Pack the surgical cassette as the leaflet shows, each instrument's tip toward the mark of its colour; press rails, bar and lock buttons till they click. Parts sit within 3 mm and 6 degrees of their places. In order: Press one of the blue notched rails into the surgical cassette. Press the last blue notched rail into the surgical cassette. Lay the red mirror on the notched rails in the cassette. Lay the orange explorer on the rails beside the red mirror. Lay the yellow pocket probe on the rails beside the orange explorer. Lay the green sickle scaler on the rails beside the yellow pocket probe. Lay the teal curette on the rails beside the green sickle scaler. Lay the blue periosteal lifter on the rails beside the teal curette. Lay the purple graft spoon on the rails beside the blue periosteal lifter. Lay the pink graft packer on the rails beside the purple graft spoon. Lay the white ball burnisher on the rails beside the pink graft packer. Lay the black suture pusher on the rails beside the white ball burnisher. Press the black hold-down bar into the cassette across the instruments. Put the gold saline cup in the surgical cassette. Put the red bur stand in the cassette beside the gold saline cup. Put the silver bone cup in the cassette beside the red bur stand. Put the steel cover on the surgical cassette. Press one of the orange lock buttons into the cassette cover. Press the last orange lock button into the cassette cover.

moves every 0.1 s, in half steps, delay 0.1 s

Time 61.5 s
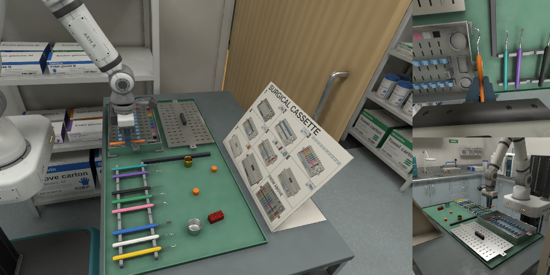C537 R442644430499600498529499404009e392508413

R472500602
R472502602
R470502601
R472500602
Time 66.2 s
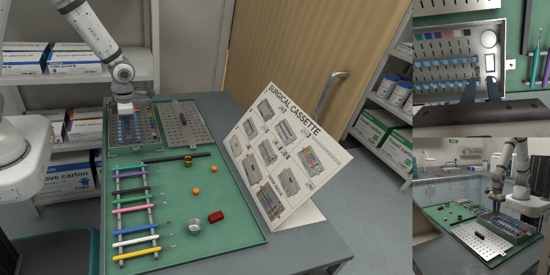C537 R440645437499600500529500404022e393509414

R531500397
R531500397
R531500397
R531500397
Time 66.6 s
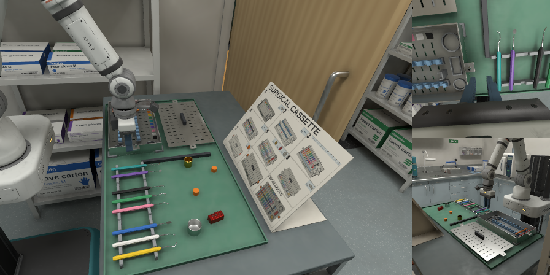C537 R447645415499600500529501404022e396509404

R531500397
R531500397
R531500397
R531500397
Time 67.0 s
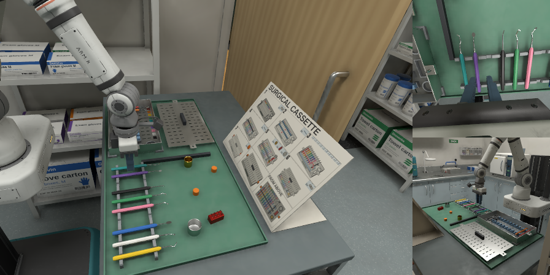C537 R453645393499600501529501404022e399510394

R531500395
R532500395
R531500397
R531500397
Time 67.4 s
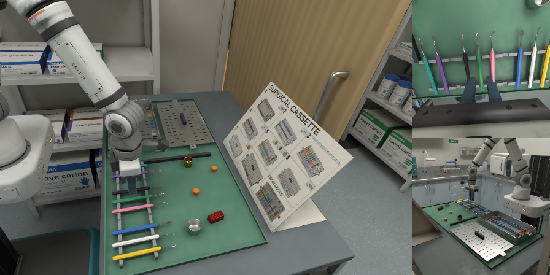C537 R460645370499600501529501404022e404514384

R531500397
R531502397
R529506401
R526510410
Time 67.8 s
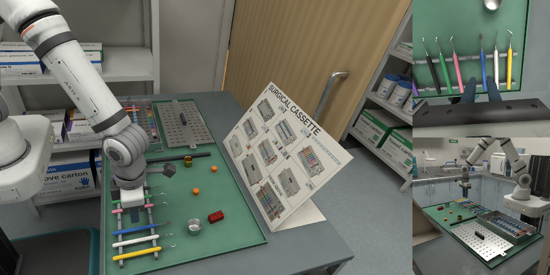C537 R466645348499600501529501404022e408519373

R518518435
R511522463
R505520485
R502512496
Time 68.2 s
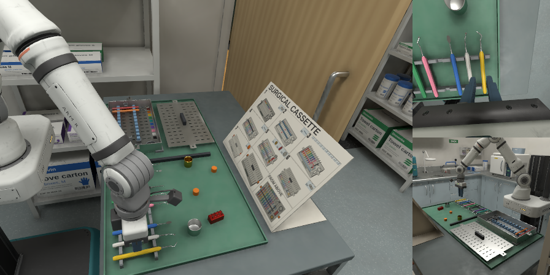C537 R470649336499600501529501404022e412524367

R500506500
hold
hold
hold
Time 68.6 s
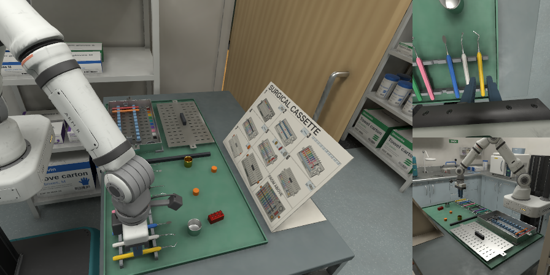C537 R470650336499600500529500404022e413524367

R500516500
R500532500
R500538500
R500530500
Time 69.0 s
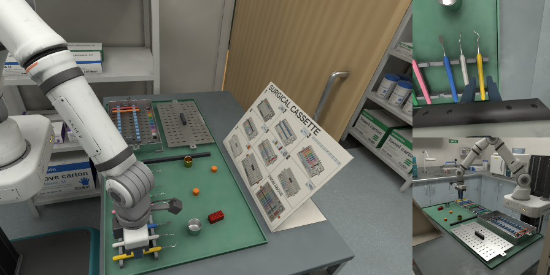C537 R470656336499600500529500404022e415527365

R500518500
hold
hold
R499498502500500500479
hold
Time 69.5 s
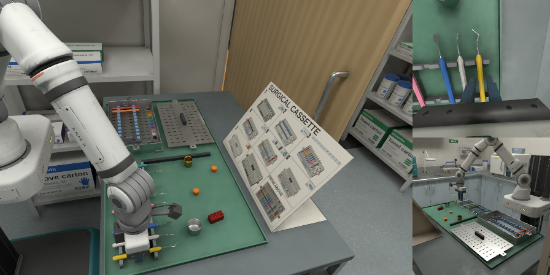C537 R470658336499600500529500404022e416528365

R500500500
hold
hold
hold
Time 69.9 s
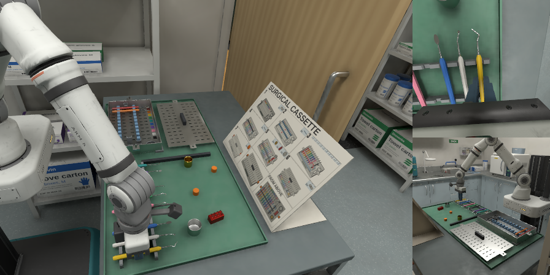C537 R470658336499600500529500404009e416528365

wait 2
R500488500
R498472504
R493450519
R487438540
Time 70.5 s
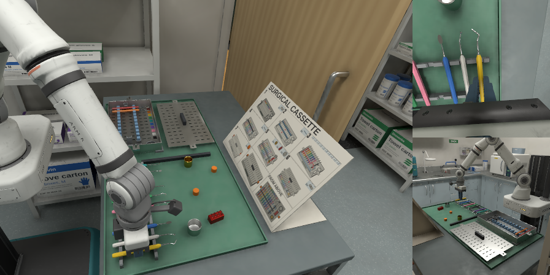C537 R469652338499600500529500404009e413525367

R480450568
R476470591
R472486602
R468494605
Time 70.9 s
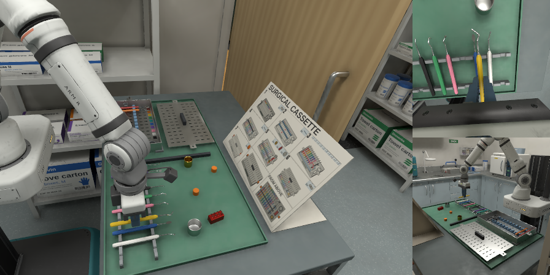C537 R464645356499600500529500404009e406516378

R468498605
R471500604
R471500604
R470500606
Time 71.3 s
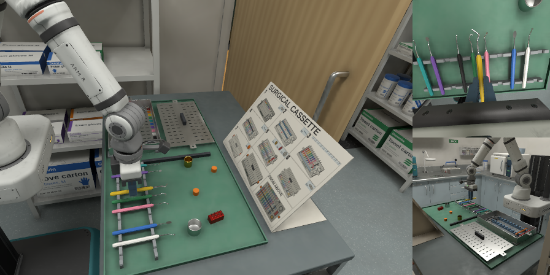C537 R458644378499600499529500404009e401512389

R470500606
R470500606
R471500604
R471500604503500499500
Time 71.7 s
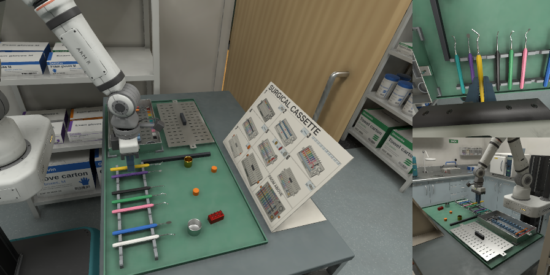C537 R451644401499600499529499404009e397509400

R470500606
R470500606
R470500606
R470500606
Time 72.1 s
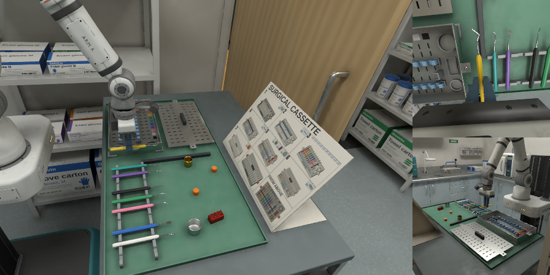C537 R444644424500600499529499404009e394508409

R470500606
R470498606
R472498607
R472500607
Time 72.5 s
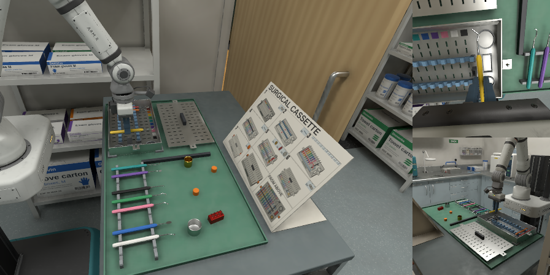C537 R438644444500600499529499404009e392509417

R470500606
R470500606
R471502608
R472506607
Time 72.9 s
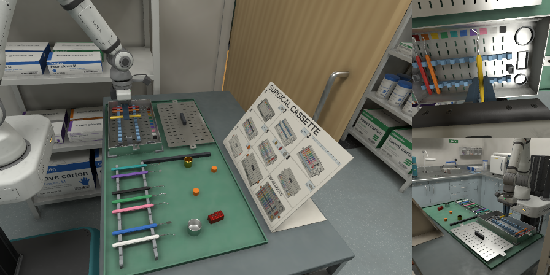C537 R432644466500600499529499404009e390511427

R473516600
R476528590
R485536562
R493538532
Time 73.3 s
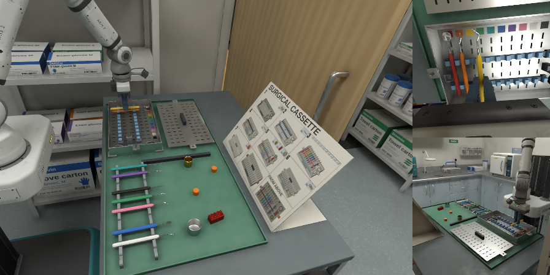C537 R426650487500600499529499404009e390517442

R499528511
R501516503
R502506501
R500502500
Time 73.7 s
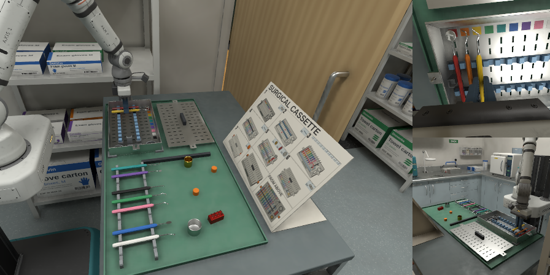C537 R425654489500600499529499404009e392519445

hold
hold
R500508500
R500514500
R500518500
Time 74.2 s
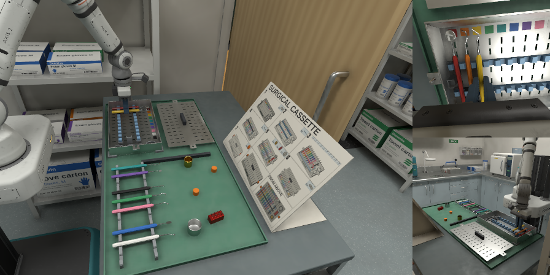C537 R425655489500600499529499404009e393520446

R500516500
hold
R500502500500500500510
R500502500500500500505
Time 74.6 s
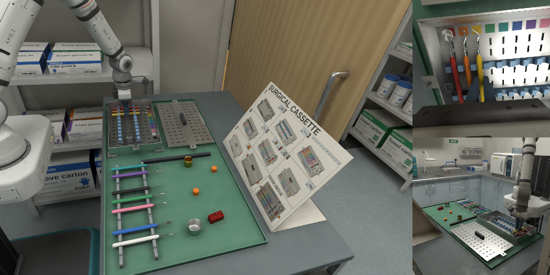C537 R425658489500600499529499404009e393521447

hold
hold
hold
hold
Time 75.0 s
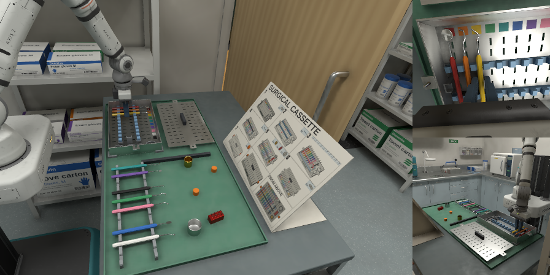C537 R425658489500600499529499404014e394522447

R500488500
R498472499
R502452492
R504440478500500500508
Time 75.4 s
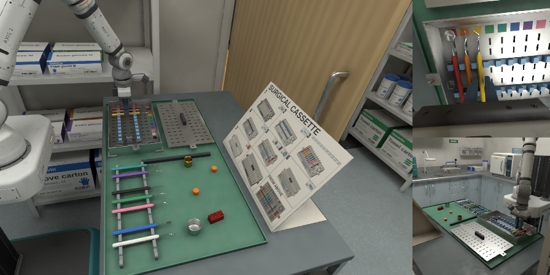C537 R425652488500600499529499404014e391518444

R515450447
R523472418
R528488402
R530496399
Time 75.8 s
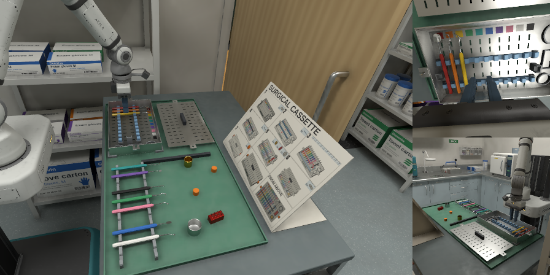C537 R430645473499600500529500404022e389512432

R529498401
R529500401
R530500399
R528500398
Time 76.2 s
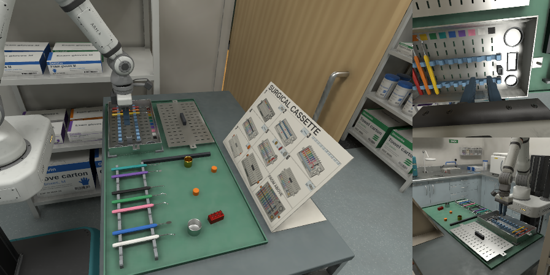C537 R435645454499600500529500404022e391510424

R528500398
R530500399
R530500399
R530500399
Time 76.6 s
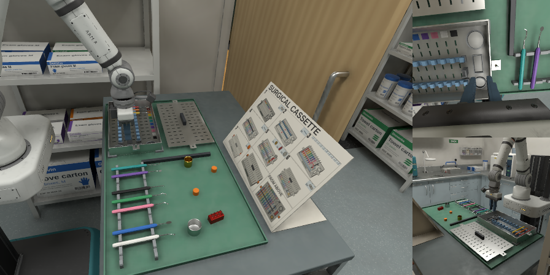C537 R442645429499600501529501404022e393508411

R528500398
R528500398
R530500399
R530500399
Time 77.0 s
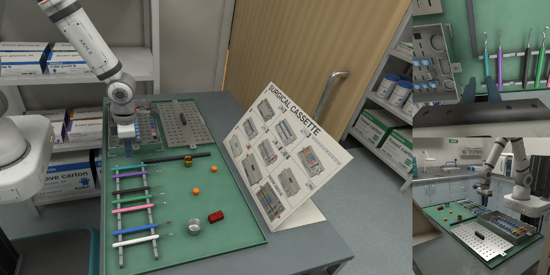C537 R448645407499600501529501404022e396509402

R530502399
R530504399
R528506402
R525510412
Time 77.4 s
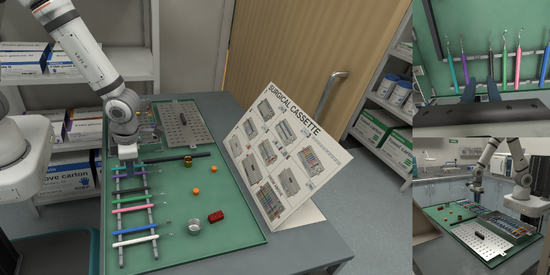C537 R454645388499600501529501404022e399510395

R518518435
R511522463
R505520485
R502514496
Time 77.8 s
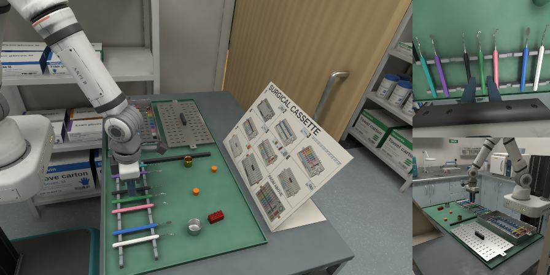C537 R457649377499600501529501404022e405514387

hold
hold
hold
R500516500
